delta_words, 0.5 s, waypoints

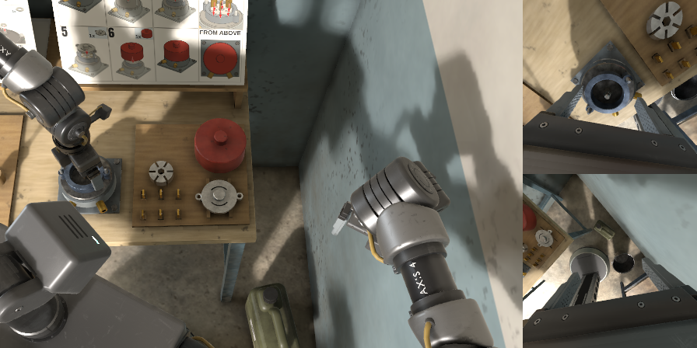R 276 869 292, 0 100 0, 89 0 -45, 110. L -269 1117 528, 0 100 1, 63 0 -78, 94. Camera 1210, 9 90 43, 99 -10 0

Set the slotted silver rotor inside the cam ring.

R right 1 L right 102 up 7 away 21 ccw 12 close 26
